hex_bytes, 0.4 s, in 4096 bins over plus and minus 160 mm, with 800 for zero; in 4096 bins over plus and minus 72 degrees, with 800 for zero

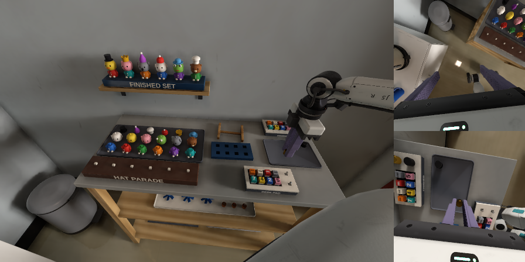R 330 461 402, 0 100 0, -9 0 -100, 20. L -475 204 156, 0 100 0, 88 0 48, 128. Base. Head -29 42. Camera 516, 0 67 74, 100 0 0

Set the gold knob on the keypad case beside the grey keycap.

739AF6793800800800FF5800800800800800800000800800800800800
